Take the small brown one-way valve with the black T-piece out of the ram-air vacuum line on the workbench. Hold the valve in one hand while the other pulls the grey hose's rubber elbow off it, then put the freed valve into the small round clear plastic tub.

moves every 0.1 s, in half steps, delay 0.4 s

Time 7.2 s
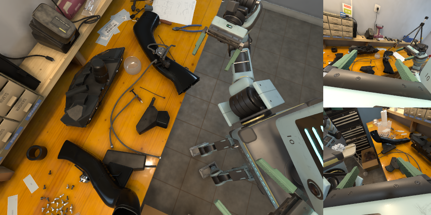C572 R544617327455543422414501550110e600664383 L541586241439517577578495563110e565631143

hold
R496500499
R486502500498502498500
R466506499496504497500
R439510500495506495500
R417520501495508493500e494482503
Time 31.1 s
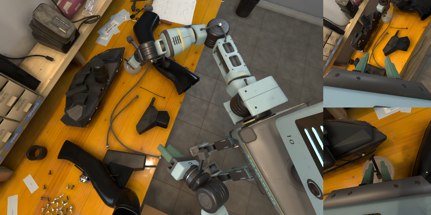C572 R463692375449581530550500586020e565645382 L507651262440547565565576505045e558647154

R533438480
R539424477e520502505
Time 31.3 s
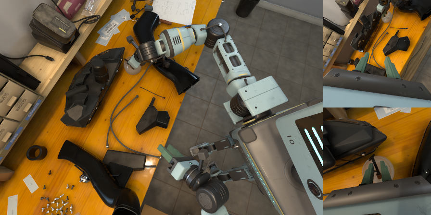C572 R463692375449581530550500586020e565645382 L507651262440547565565576505045e558647154

R542416475e516508504
R544410474
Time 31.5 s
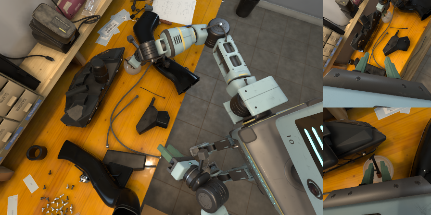C572 R465688374449581530550500586020e567644383 L507651262440547565565576505045e558647154

R544412474
R537426479
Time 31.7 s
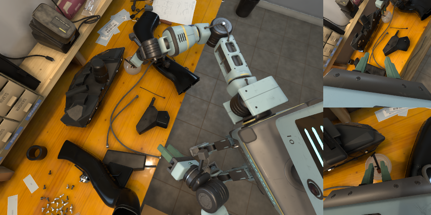C572 R468681372449581530550500586020e570644383 L507651262440547565565576505045e558647154

R526446485
R516468490500500498500
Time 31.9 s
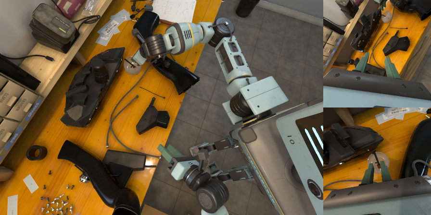C572 R473671369449581530550500586020e571645384 L507651262440547565565576505045e558647154

hold
hold
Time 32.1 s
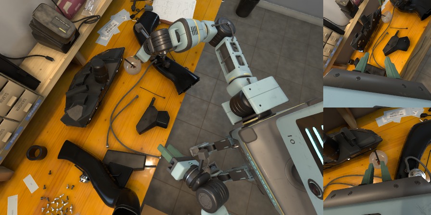C572 R478662366449581530550500586020e571645384 L507651262440547565565576505045e558647154

hold
hold
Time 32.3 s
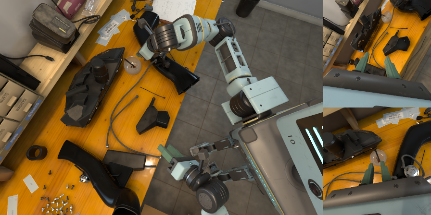C572 R480657365449581530550500586020e570644384 L507651262440547565565576505045e558647154

hold
hold
